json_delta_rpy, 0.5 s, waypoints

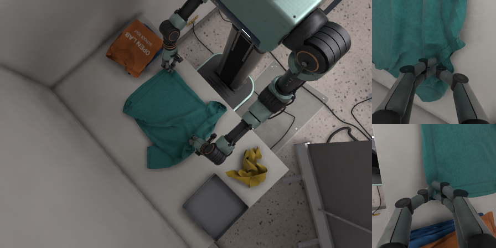R 270 -177 42, 29 27 -92, 95 1 31, 0, tips 0 -8 146, 12 3 148, -12 3 146. L 438 174 47, 11 -40 -91, 0 91 -41, 0, tips 0 0 145, 12 -2 147, -12 -4 147. Base. Camera 496 179 1322, -7 -7 -99, -74 67 0

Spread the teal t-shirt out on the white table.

{"right": {"position": {"x": -0.6, "y": 0.4, "z": 0.6}, "rotation": {"roll": -0.1, "pitch": 0.4, "yaw": 0.0}, "thumb": {"thumb_x": 0.0, "thumb_y": 15.1, "thumb_z": -7.1}, "index": {"index_x": 0.0, "index_y": -14.2, "index_z": -6.3}, "middle": {"middle_x": 0.0, "middle_y": -9.1, "middle_z": -4.1}}, "left": {"position": {"x": 0.7, "y": 7.0, "z": 4.0}, "rotation": {"roll": -0.1, "pitch": 0.1, "yaw": 0.0}, "thumb": {"thumb_x": 0.0, "thumb_y": -26.7, "thumb_z": -18.9}, "index": {"index_x": 0.0, "index_y": 22.9, "index_z": -13.5}, "middle": {"middle_x": 0.0, "middle_y": 23.4, "middle_z": -13.1}}, "base": {"forward": -0.5, "left": -0.1, "turn_left": 0.0}}
